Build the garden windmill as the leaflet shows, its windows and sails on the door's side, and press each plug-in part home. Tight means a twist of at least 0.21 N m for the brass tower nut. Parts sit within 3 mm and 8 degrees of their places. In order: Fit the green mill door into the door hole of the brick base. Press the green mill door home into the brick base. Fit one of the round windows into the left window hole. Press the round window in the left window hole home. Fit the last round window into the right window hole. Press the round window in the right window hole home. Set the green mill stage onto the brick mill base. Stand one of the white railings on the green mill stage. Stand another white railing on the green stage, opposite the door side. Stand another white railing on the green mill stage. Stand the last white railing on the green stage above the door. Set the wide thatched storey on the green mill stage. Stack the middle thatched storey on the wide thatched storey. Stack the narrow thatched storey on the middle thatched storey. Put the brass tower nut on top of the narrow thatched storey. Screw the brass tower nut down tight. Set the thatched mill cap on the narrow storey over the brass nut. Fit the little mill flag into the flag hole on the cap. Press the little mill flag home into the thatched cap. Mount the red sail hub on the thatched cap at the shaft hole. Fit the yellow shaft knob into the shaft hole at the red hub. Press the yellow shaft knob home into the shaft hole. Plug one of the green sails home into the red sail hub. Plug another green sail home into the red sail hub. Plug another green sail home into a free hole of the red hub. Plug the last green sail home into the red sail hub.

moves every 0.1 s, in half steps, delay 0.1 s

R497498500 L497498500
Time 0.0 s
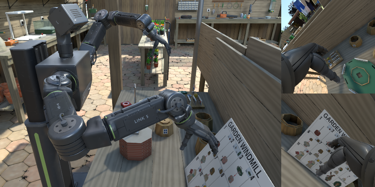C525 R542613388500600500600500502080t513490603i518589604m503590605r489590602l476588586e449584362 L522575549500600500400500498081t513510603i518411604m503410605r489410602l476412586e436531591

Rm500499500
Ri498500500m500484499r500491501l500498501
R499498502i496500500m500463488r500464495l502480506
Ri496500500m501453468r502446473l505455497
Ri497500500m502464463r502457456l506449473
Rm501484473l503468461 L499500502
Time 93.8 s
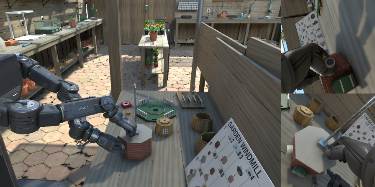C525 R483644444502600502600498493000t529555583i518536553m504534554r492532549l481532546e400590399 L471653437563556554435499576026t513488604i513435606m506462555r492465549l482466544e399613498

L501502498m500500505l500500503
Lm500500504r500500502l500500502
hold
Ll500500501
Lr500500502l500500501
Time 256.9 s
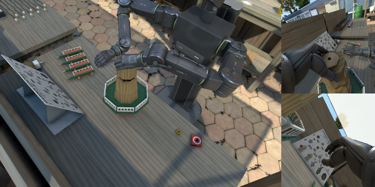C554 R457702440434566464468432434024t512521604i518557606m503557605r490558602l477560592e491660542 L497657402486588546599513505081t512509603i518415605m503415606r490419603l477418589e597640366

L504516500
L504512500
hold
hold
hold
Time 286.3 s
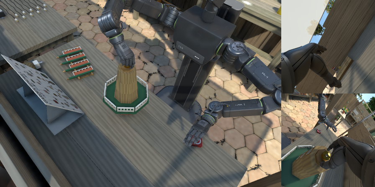C554 R497658403500600500573500432027t513512605i513567606m505536563r492534556l482533550e490623489 L573703328466566433564568534081t513519598i517403601m503402600r489402598l476404580e674662366

R500500504t500501500i500499500
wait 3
Rt500503500i500497500
Rt500505500i500494500
Rt500505500
Rt500505500i500494500
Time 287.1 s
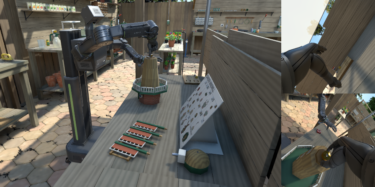C522 R516556571500600500518500598021t513516605i513562606m505536563r492534556l482533550e446521519 L538600676575566507436568536081t513519598i517403601m503402600r489402598l476404580e451560740

Rt500505500i500494500
Rt500505500i500496500
Rt500506499i500499499
Rt500501499i500497499
Rt500506498i501490498m500500499r500500499l501500499
Rt501511497i502484496m500500497r500500497l501500498
Rt501515496i503481495
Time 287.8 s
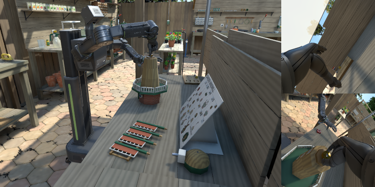C522 R516556571500600500518500598013t513521604i513559606m505536563r492534556l482533550e446521519 L538600676575566507436568536081t513519598i517403601m503402600r489402598l476404580e451560740

Rt501515496m500500497l501500498
Ri502483495m500500497r500500498l501500498
Rr500500498
Rm500500497r500500498l500500498
hold
Rm500500497r500500498l500500498
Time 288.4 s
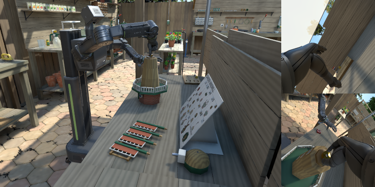C522 R516556571500600500518500598012t513522604i512557605m505536557r492534551l483533546e447521519 L538600676575566507436568536081t513519598i517403601m503402600r489402598l476404580e451560740

hold
hold
Rm500501498r500501498l500501499
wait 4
Rr500501499l500501499
hold
hold
Rt500508498i501492498m500500501r500499501l500499501
Rt500496500i500504500m500500502r500499502l500499502
Rt498495500i501505500r500499503
Rt493497500i507502500m500500502l501500502
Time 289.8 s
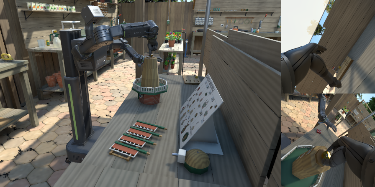C522 R516556571500600500518500598014t513521604i512558606m505537554r492534549l482534544e446521519 L538600676575566507436568536081t513519598i517403601m503402600r489402598l476404580e451560740

Rt488501500i512498500m500500502r500500502l501500502
Rt486506500i514494500
Rt490508500i509492500m500500502r500500501
Rt499510500i501490499r500500501l500500501
Rt508514499i494486497
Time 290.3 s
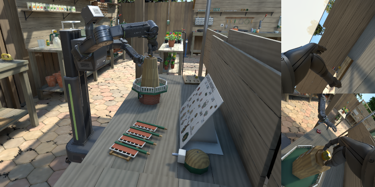C522 R516556571500600500518500598011t498522605i527556606m505537556r492534551l482534546e446521519 L538600676575566507436568536081t513519598i517403601m503402600r489402598l476404580e451560740

Rt512516498i492485495r500500501
Rt513510499i493488496m500500501
Rt513510499
Rt513510498i493488495l500500501
Rt513511497r500500501
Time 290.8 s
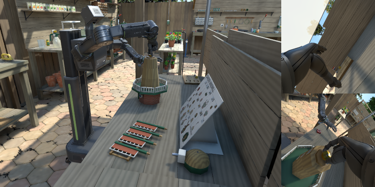C522 R516556571500600500518500598005t501527605i525552606m505537558r492534553l482534547e446521519 L538600676575566507436568536081t513519598i517403601m503402600r489402598l476404580e451560740

Rt514512496i493487494
Rt514514495
Ri494486495
Rt512516495
Rt512516495i497484495
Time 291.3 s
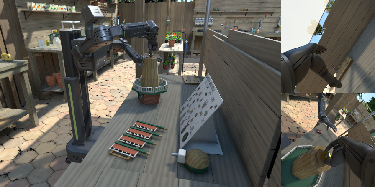C522 R516556571500600500518500598010t506523604i518556606m505537558r492534553l482534548e447521519 L538600676575566507436568536081t513519598i517403601m503402600r489402598l476404580e451560740

Rt506498500i496501500
Rt504495500i497504500
Ri499504500
Rt497497500i504502500
Rt490501500i510499500
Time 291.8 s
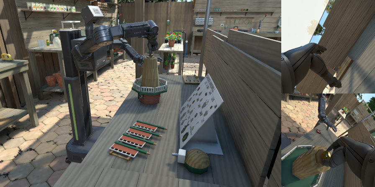C522 R516556571500600500518500598017t512519605i512560606m505537558r492534553l482534548e447521519 L538600676575566507436568536081t513519598i517403601m503402600r489402598l476404580e451560740

Rt486505500i514495500
Rt487507499i512493499
Rt495509500i505492499
Rt505513499i497488497
Rt512516499i492485496
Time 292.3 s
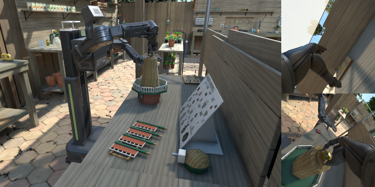C522 R516556571500600500518500598009t497524604i528554605m505537558r492534553l482534548e446521519 L538600676575566507436568536081t513519598i517403601m503402600r489402598l476404580e451560740

Rt514511499i492488496
hold
Rt514510498
Rt514511497i493488495
Rt515512497
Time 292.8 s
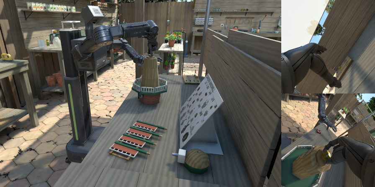C522 R516556571500600500518500598005t500527605i524552606m505537558r492534553l482534548e446521519 L538600676575566507436568536081t513519598i517403601m503402600r489402598l476404580e451560740

Rt515513496i493487495
Rt515514495
Ri494486495
L498498499
Rt508499500i495502499
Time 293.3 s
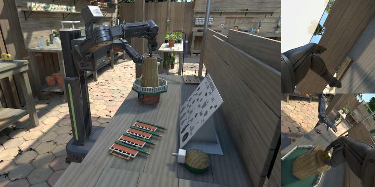C522 R515556571500600500518500598010t505523604i518555606m505537558r492534553l482534548e447521519 L538600676575566507436568536081t513519598i517403601m503402600r489402598l476404580e451560740

Rt507497500i497503499
Rt506495500i498505500
Rt501497500i502502500
Rt493499500i508500500
Rt487504500i513496500
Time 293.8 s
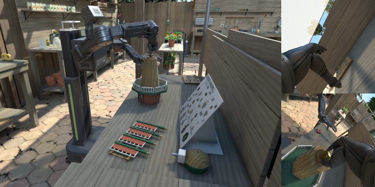C522 R516556571500600500518500598019t512518604i513561606m505537558r492534553l482534548e447521519 L538600676575566507436568536081t513519598i517403601m503402600r489402598l476404580e451560740

Rt486507500i513493500
Rt492509500i508492500
Rt502511500i500490499
Rt510515499i493486496
Rt512515498i491484495
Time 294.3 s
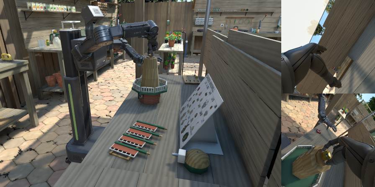C522 R516556571500600500518500598006t498526605i528553606m505537558r492534553l482534548e446521519 L538600676575566507436568536081t513519598i517403601m503402600r489402598l476404580e451560740

Rt514511499i493488496
Rt513510498
Rt514511498i493488495
Rt513512496i492488494
Rt513513496
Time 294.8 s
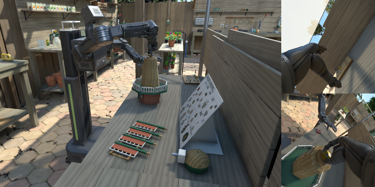C522 R515556571500600500518500598006t502526605i525552606m505537558r492534553l482534548e446521519 L538600676575566507436568536081t513519598i517403601m503402600r489402598l476404580e451560740

Rt513514495i493487494
Rt513515495i494487495
hold
Rt512516495
Rt505498500i495503500
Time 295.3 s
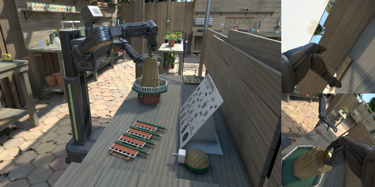C522 R515556571500600500517500599010t507523604i517555605m505537558r492534553l482534548e447521519 L538600676575566507436568536081t513519598i517403601m503402600r489402598l476404580e451560740

Rt505495500i496506500
Rt502495500i498505500
Rt496498500i505502500
Rt489502500i511498500
Rt485506500i513494500
